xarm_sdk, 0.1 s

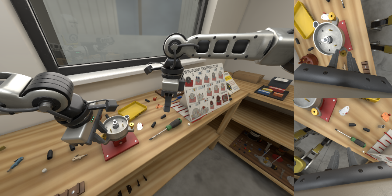R 400 -199 188, 0 0 -100, 85 -53 0, 25. L 387 51 128, 23 -20 -95, -92 27 -28, 25. Base. Head -18 31. Camera 126 -27 414, 82 -26 -51, -31 -95 0
right.set_servo_cartesian([399.7, -199.5, 187.7, -179.9, 0.2, 57.7])
right.set_gripper_position(191)
left.set_servo_cartesian([387.1, 51.3, 128.1, -163.4, -7.0, -108.3])
left.set_gripper_position(196)
base.move(0.0, 0.0, 0.0)
head.move(-17.8, 30.9)

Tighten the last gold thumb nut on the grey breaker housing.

right.set_servo_cartesian([399.8, -199.9, 187.8, -179.9, 0.2, 57.7])
left.set_servo_cartesian([387.1, 51.1, 127.9, -168.5, -14.0, -80.3])
